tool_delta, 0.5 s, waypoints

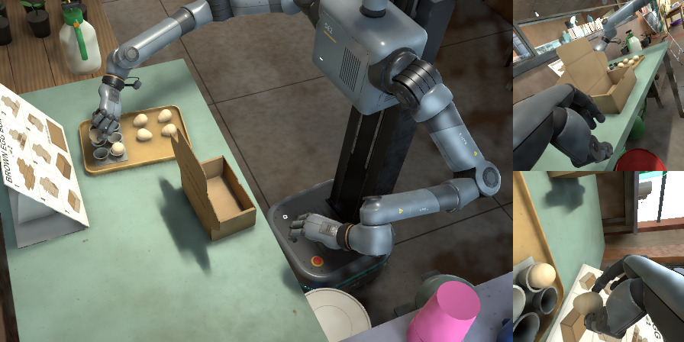R -418 1177 1126, -61 70 -37, 40 -14 -91, 18, tips 17 23 124, 26 70 125, 6 45 64, -14 43 57. L 185 1189 795, -24 92 30, 89 33 -31, 31, tips 17 -23 124, 26 -71 125, 6 -70 124, -15 -71 121. Base. Camera 2080, 3 76 64, 100 -4 0

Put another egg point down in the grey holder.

R522496520500500500484t502510498i499491498m500500501r500500500 L500500500500500500499t500499499i500500500r500500500 B500500500
